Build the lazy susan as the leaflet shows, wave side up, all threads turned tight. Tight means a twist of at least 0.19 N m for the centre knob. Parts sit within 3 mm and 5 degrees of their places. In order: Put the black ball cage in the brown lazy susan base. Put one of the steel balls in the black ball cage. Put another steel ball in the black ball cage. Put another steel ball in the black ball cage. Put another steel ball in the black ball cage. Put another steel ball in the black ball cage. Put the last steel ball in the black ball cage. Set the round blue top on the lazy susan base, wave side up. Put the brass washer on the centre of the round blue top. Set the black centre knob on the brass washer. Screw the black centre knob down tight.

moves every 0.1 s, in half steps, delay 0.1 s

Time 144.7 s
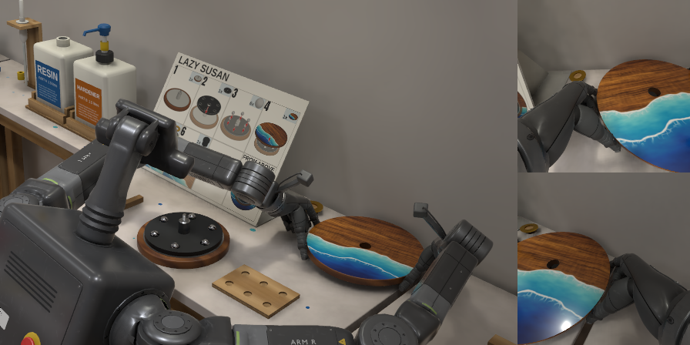C526 R597712586456586525551501586073t515488623i513607623m506544574r491541566l479539560e562687490 L546712611547587483467499406073t514513623i513393623m507456574r490460566l479461560e443669630

R490484502 L501482496
R492476503i506496502 L501476496i505502501
R489472503 L501472496t503499500i506502501
R489470503 L500470494i505503502
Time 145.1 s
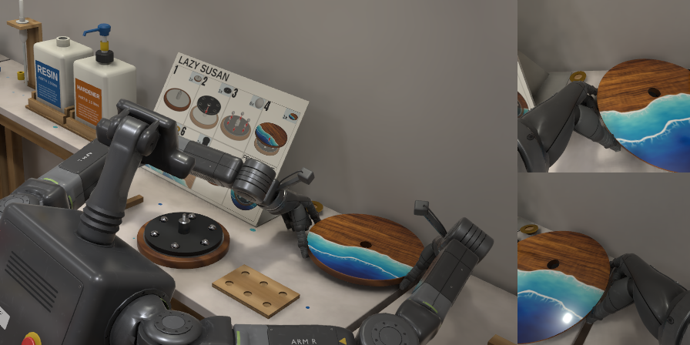C526 R597710586456586525552501586073t515488623i513607623m506544574r491541566l479539560e562686490 L546710611547587483467499406073t514513623i514392623m507456574r490460566l479461560e443668630

R487476504i506496502 L500474494
Li505500501
Rt502501500i507495502 Lt504499501
hold
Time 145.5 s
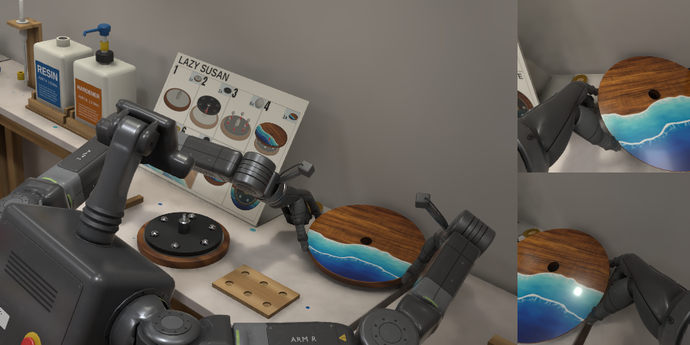C526 R597707586456586525552501586073t514487623i514607623m506544574r491541566l479539560e562684491 L546707611547587483467499406072t514512622i515393623m507456574r490460566l479461560e443666630

Ri507494502 Lt504498501
hold
R487492504t502501501i506492503
Ri505491503 Lt504497501
